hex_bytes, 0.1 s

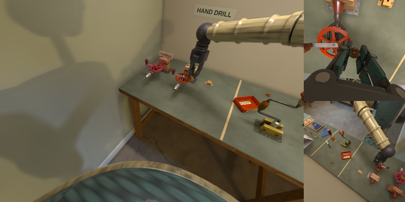R 259 457 659, 0 100 0, 75 0 -66, 22. Base. Camera 1389, 0 73 68, 100 0 0

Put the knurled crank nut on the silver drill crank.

7E874A7D0801804798FF8800800800
